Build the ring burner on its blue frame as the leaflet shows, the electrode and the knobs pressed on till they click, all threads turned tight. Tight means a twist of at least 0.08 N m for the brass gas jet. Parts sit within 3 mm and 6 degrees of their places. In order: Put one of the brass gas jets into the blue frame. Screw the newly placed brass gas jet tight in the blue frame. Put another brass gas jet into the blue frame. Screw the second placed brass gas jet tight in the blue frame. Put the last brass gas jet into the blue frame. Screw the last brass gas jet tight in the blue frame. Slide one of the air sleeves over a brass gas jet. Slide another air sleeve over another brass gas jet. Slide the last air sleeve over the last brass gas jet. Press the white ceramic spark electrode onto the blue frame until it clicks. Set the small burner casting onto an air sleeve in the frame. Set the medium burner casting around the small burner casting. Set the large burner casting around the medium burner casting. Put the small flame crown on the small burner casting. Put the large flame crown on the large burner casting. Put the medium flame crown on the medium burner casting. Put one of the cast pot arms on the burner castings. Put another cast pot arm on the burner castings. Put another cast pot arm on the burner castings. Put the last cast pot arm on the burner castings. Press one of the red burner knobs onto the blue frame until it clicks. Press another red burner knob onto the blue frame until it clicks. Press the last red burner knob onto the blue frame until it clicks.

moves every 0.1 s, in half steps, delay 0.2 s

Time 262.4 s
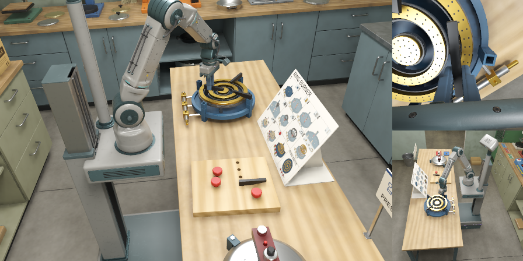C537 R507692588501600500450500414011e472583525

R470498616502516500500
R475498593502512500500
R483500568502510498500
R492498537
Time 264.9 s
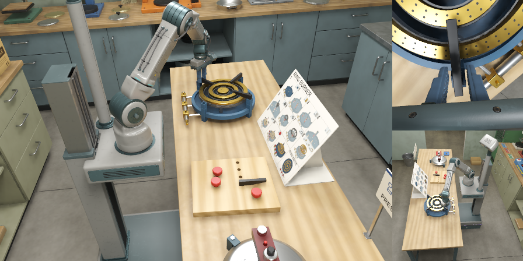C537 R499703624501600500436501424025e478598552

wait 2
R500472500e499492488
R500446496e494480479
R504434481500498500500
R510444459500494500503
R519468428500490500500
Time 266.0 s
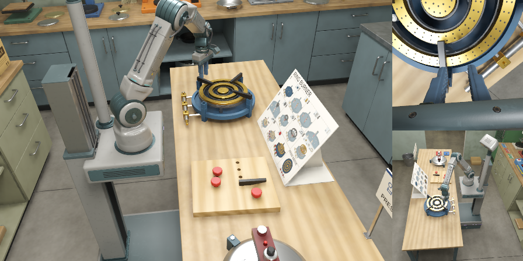C537 R502690610501600501441501419028e474588538

R532518362498482500500
R532518364498482502500
R530518364498482502500
R532518364500484500500
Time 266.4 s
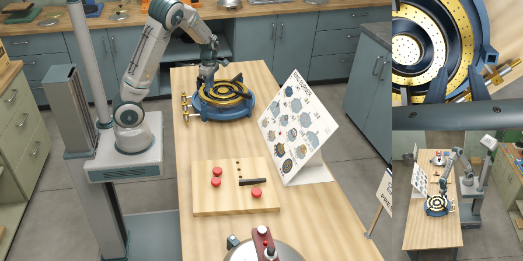C537 R509694582502600501451502413028e471582522

R532518364500484500500
R533518366498482500500e494496440
R533518366498482500500
R532518364500482500500
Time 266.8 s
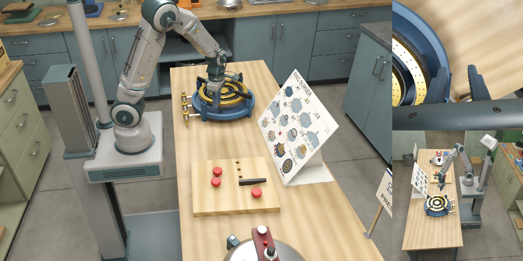C537 R514697557501600501461501408028e468579509

R532518364500482500500
R532518364498482500500
R532520364498482500500
R532518364500482500500e509518431
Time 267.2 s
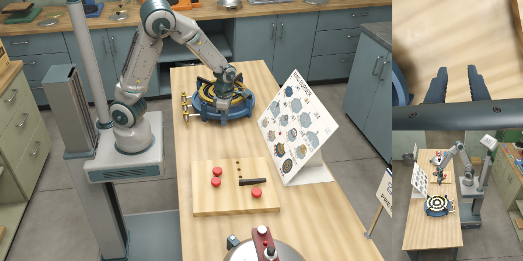C537 R522702525501600501475501403028e467579497

R533518366500482500500e511522427
R532518364498482500500e509526427
R533518366498484498500e509530429
R531518370500484498500
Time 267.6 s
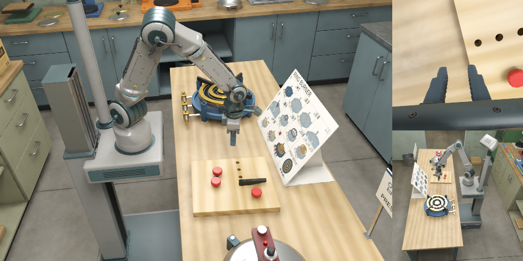C537 R528706496500600501488501401028e469583483

R530516378500484500500
R524514401498488500500
R517510428498490500500
R508504463
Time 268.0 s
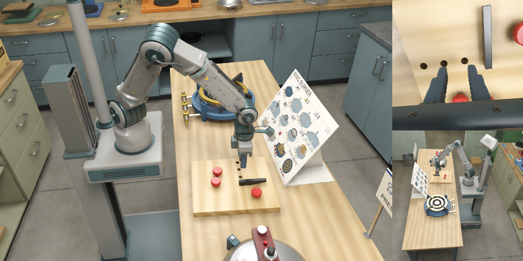C537 R534709469500600500500500400028e471590468

hold
R502500500
hold
R500502500
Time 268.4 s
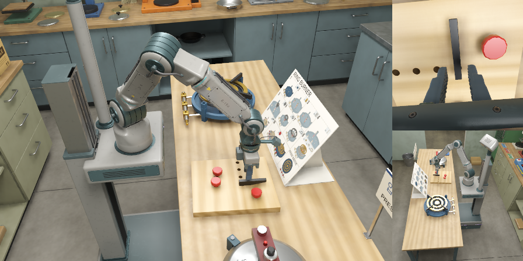C537 R537711459500600500504500400028e471593463

R498512500
R498524500
R500536500
R500540500
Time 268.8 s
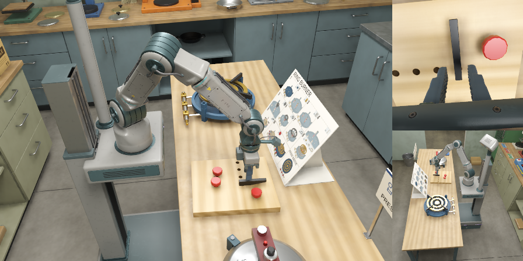C537 R537712459500600499504499400028e472594463

R500536502
R498526500
R498516500
R500510500
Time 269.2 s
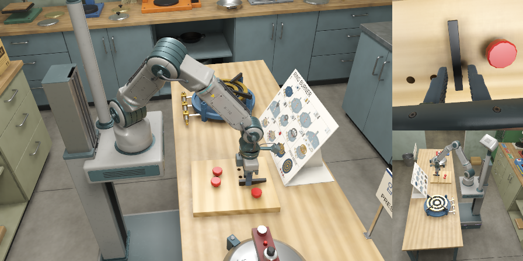C537 R537719459500600500504500400028e476597461

hold
hold
R500498500500500498472
hold
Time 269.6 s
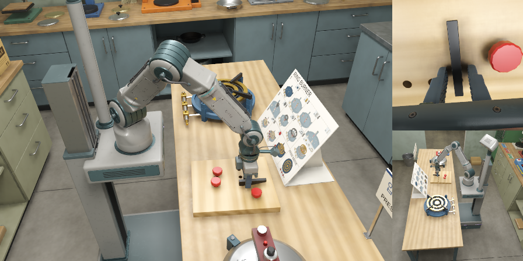C537 R537722459500600500504500400028e477598461

R500500500500500500500
hold
hold
hold
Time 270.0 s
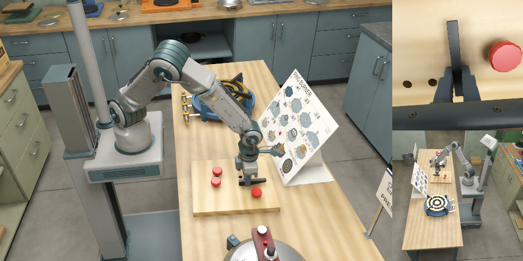C537 R536722459501600499504499400011e477598461

R500472500e482488498
R500444502
R497420508500498500500
R492414525500496500500
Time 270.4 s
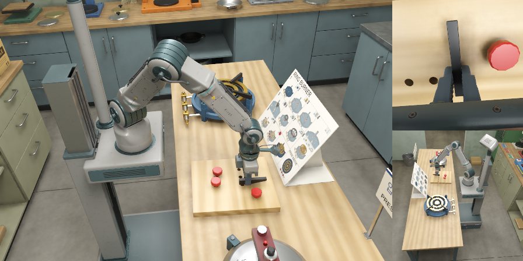C537 R537718459501600499504499400011e476597460

R483430554500490500500
R472456585500482500500
R467476612500476500500
R463484628500474500500e483472552
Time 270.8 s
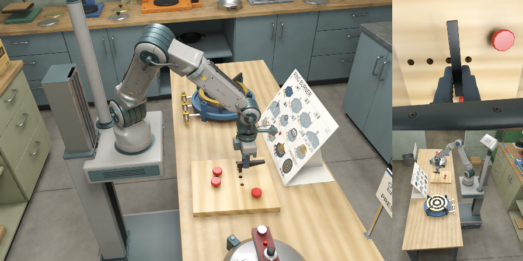C537 R535704464501600499507499400011e467589467

R459486635500472500500
R459488635502472500500
R461488635502472502500
R461486633500472502500
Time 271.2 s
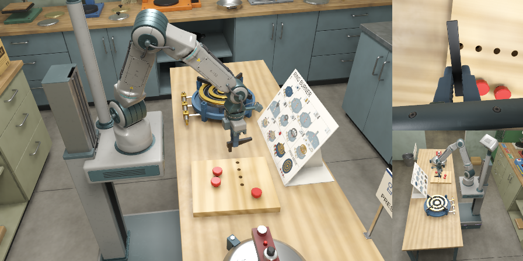C537 R527700493501600499528499404011e463582478

R461486635500472500500
R459486635502472500500e502492544
R461486635502472500500e510498539
R461486633500472500500e516502541
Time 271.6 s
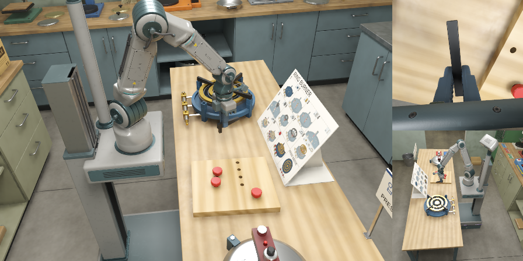C537 R519697522501600499547499412011e462578490

R461486633500472500500
R461486633502472500500
R461488629502474502500
R464488620502476502500
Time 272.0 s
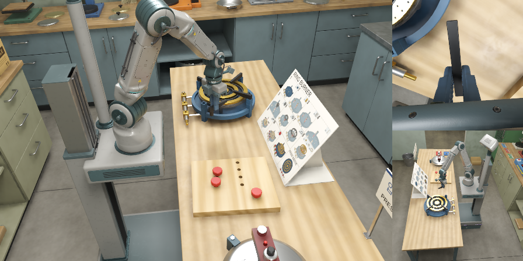C537 R510695550501600499564499423011e465578499

R472490599500480500500
R479492572500484500500
R488496537
R497498512502498500500
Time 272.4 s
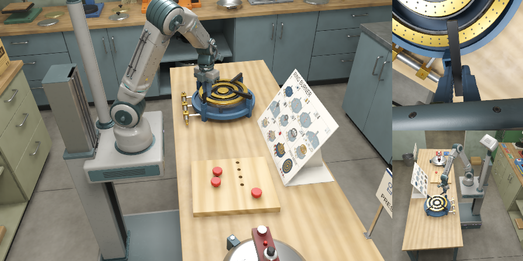C537 R504692573501600500576499434011e472581509

hold
R500498498
hold
hold
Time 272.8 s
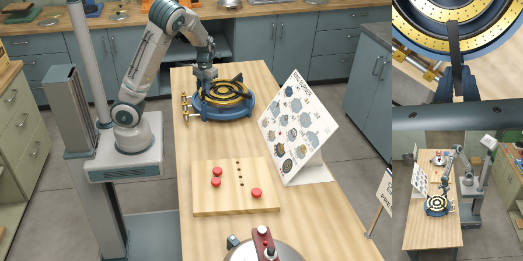C537 R503692576501600500577500436011e473582511

R500510498e512506499
R500520498
R500524500
R500522500
R500522500
